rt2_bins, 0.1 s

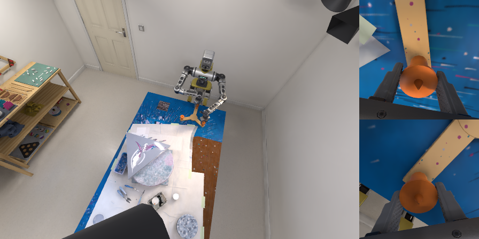R 343 18 831, 0 0 -100, 79 -61 0, 48. L 583 149 826, 1 0 -100, -61 79 0, 48. Base. Camera 1725 27 2489, -55 -9 -83, -26 96 7

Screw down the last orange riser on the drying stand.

0 128 128 128 128 128 85 166 128 128 128 128 128 128 166 128 128 128
